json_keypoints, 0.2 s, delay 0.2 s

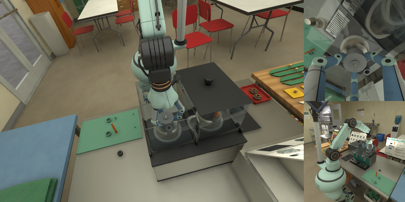R 537 -76 991, 1 0 -100, 98 20 1, 51, tips 0 -32 146, 30 18 146, -29 17 146. Base. Camera 868 -132 1418, -71 5 -70, 21 97 -15
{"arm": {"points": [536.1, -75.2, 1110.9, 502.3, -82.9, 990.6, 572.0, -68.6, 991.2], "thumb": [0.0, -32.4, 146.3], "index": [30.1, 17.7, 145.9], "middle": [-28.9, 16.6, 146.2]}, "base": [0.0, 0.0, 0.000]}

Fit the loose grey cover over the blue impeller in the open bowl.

{"arm": {"points": [535.8, -73.8, 1112.3, 509.2, -80.3, 992.1, 564.3, -68.5, 992.5], "thumb": [0.0, -16.6, 140.9], "index": [11.1, 6.7, 139.0], "middle": [-9.0, 6.5, 138.2]}, "base": [-0.2, 0.0, 0.000]}
